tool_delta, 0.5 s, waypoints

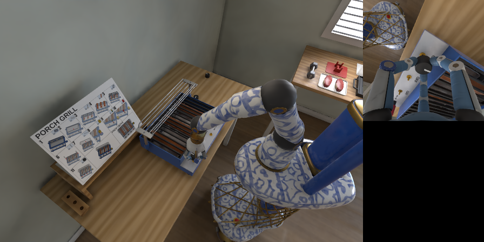R 91 880 497, 0 100 0, -85 0 53, 30, tips 0 -22 145, 19 12 146, -21 12 146. Base. Camera 1020, 2 77 63, 100 -3 0

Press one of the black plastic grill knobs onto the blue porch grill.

R500496521500495506485t500529484i463478471m537479472 B500500500
